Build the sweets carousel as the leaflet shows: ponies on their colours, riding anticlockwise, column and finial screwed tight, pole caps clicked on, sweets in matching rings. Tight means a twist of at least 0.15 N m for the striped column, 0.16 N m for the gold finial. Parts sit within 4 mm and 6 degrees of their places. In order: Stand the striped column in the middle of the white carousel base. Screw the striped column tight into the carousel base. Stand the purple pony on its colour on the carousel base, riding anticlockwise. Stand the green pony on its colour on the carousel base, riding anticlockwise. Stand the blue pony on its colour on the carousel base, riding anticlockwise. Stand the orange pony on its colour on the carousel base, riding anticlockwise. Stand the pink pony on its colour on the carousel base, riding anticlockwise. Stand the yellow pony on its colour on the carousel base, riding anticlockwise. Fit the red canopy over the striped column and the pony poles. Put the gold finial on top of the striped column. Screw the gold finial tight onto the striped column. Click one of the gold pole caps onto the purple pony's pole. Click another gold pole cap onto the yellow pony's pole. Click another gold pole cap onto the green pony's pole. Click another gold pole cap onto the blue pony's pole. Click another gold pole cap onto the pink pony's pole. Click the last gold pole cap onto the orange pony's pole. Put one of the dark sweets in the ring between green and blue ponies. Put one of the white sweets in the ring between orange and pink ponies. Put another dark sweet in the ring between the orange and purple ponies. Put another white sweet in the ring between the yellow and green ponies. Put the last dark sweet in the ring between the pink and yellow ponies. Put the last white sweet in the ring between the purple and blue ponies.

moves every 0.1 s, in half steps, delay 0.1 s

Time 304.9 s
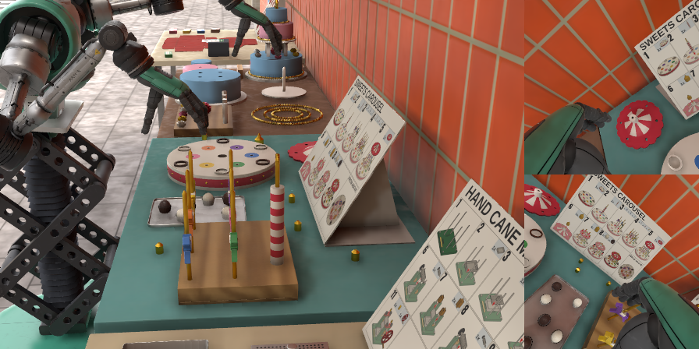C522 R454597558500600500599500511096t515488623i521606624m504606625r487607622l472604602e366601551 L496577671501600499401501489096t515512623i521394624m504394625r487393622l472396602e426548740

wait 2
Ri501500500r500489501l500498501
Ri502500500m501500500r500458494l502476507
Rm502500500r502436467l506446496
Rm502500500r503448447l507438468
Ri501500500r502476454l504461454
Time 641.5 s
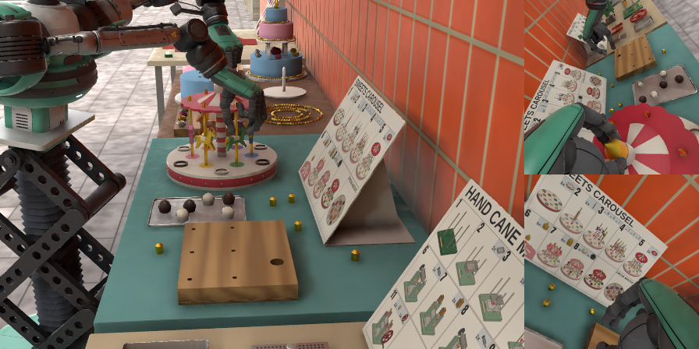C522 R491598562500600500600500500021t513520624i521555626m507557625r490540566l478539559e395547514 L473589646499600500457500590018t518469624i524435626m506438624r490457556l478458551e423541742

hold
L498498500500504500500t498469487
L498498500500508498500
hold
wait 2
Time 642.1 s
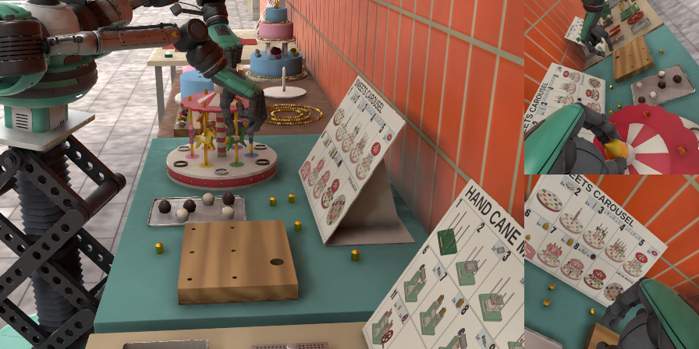C522 R491598562500600500600500500021t513520624i521555626m507557625r490540566l478539559e395547514 L473589646500600500460500591018t518469624i523435626m506438624r490457556l478458551e423541742

L498498500500504500500t497469487
L500498500500506500500
hold
Lt496469487
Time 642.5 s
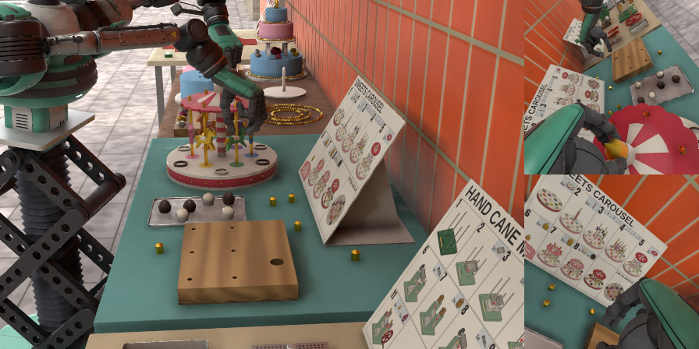C522 R491598562500600500600500500021t513520624i521555626m507557625r490540566l478539559e395547514 L474589646500600500461500592018t518469624i523435626m506438624r490457556l478458551e423542742

hold
hold
L498498500502504500500
L498498500502506500500t495469487
L498498500500506500500
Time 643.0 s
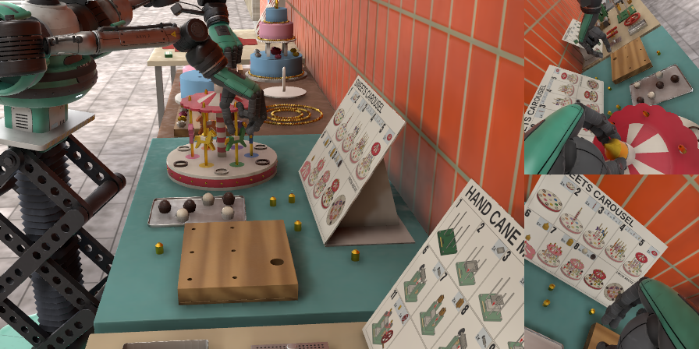C522 R491598562500600500600500500021t513520624i521555626m507557625r490540566l478539559e395547514 L473589646500600500463500593018t518469624i523435626m506438624r490457556l478458551e423542742

hold
hold
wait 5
Lt497484495i499511497m500506498
L498496500t501500500i500501500m500501500
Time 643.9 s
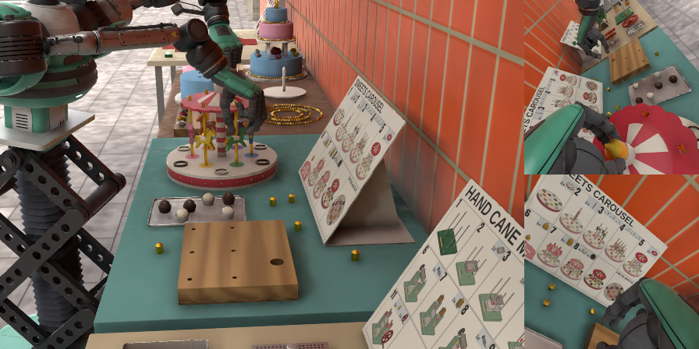C522 R491598562500600500600500500021t513520624i521555626m507557625r490540566l478539559e395547514 L473589646500600500464500593018t516469624i523435626m506438625r490457556l478458551e424542742

Lt500501500i500499500m500499500
Lt500501500i500498500m500498500
Lt499501499i500498499m500498499
Lt500502500i500498500m500497500
Lt499509500i500493500m500491500r500500503l500501501
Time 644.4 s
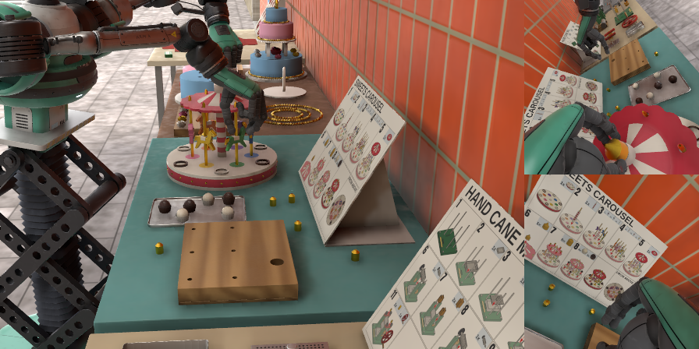C522 R491598562500600500600500500021t513520624i521555626m507557625r490540566l478539559e395547514 L473589646500600500464500593023t516472624i524432626m506435625r490457556l478458551e424542742

Li500494500m500488500r500501503l501502505
Lm500493500r500502507l500501504
Lm500498500r500501504l500501503
Ll500500502
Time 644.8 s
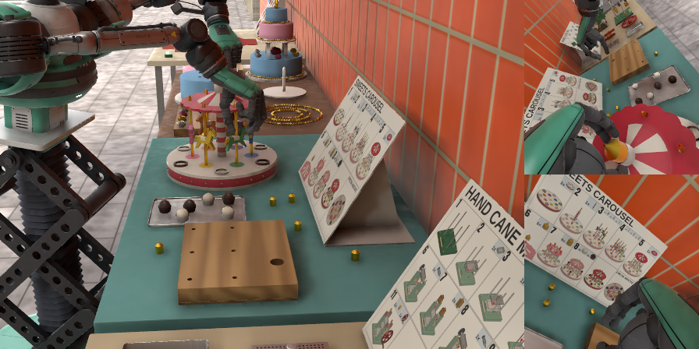C522 R491598562500600500600500500021t513520624i521555626m507557625r490540566l478539559e395547514 L473589646500600500464500593039t515480624i524426626m506425625r490459559l479460555e424542742

Lr500500502
Ll500500502
L500498500r500500502
L500486500r500500502l500500502
L500468500
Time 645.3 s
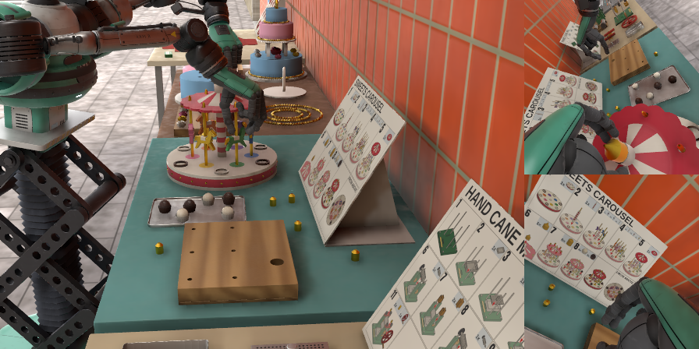C522 R491598562500600500600500500021t513520624i521555626m507557625r490540566l478539559e395547514 L473588646500600500464500593040t515481624i524426626m506426625r490459564l478460558e424542742

L502446504r500500502
L508426510r500501501l501500501
L522442534e490490504
L538488564e482512516
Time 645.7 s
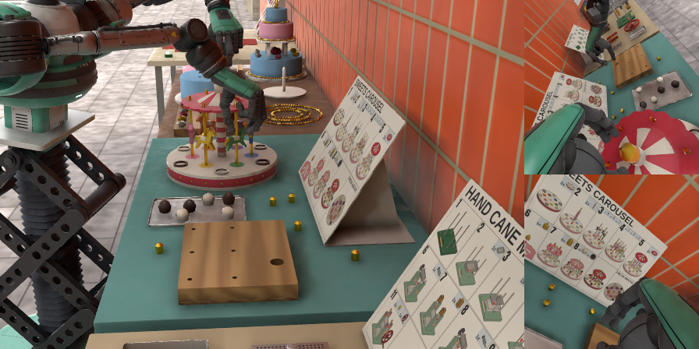C522 R491598562500600500600500500021t513520624i521555626m507557625r490540566l478539559e395547514 L474579647500600500464500593040t515481624i524426626m506426625r490459566l478460559e423540742

L540536588500502502500e472538530
L526560600e460550538
L504566598500502500500
L480568594
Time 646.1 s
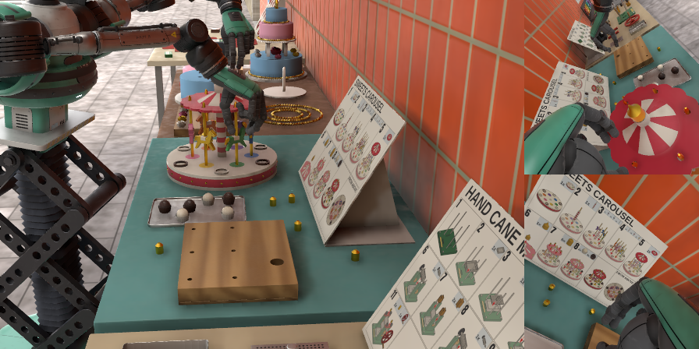C522 R491598562500600500600500500021t513520624i521555626m507557625r490540566l478539559e395547514 L481584665500600500465500594040t515481624i524426626m506426625r490460566l479460559e418545747

L462572590
L454568586
L448570582500502500500
L446570580
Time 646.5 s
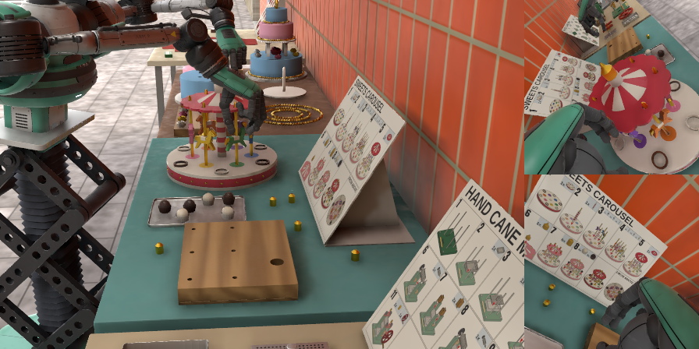C522 R491598562500600500600500500021t513520624i521555626m507557625r490540566l478539559e395547514 L474598683500600500466500594040t515481624i524426626m506426625r490460566l479460559e403558755

L444570582e408562508
L444568582502502500500e408562500
L446570578
L450576574
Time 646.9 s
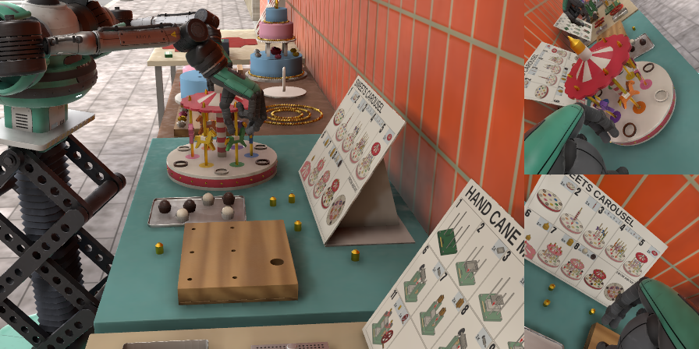C522 R491598562500600500600500500021t513520624i521555626m507557625r490540566l478539559e395547514 L464611698500600500467500594040t515481624i524426626m506426625r490460566l479460559e384570757

L458588562500502502500
L468598548e460518490
L480590530
L490568516
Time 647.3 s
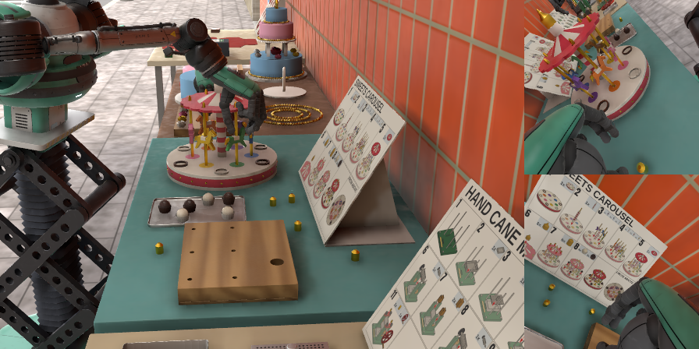C522 R491598562500600500600500500021t513520624i521555626m507557625r490540566l478539559e395547514 L455628711500600500468500595040t515481624i524426626m506426625r490460566l479460559e370576755

L496540504
L500518500
hold
hold
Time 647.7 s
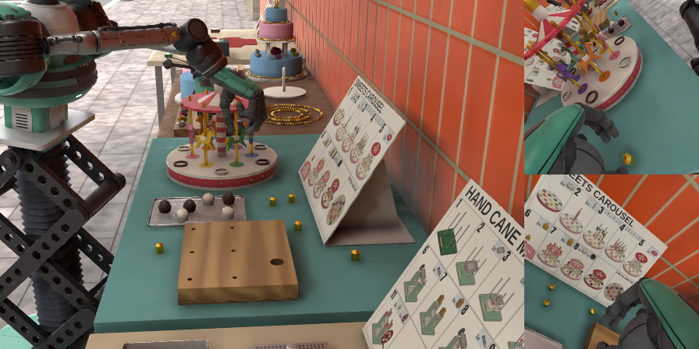C522 R491598562500600500600500500021t513520624i521555626m507557625r490540566l478539559e395547514 L454638713500600500468500595040t515481624i524426626m506426625r490460566l479460559e369576755

L500498500
hold
hold
L500500500
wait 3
L502522502t500494500i500507499m500505500
L502542506t500489500i500513499m500511500e516484506
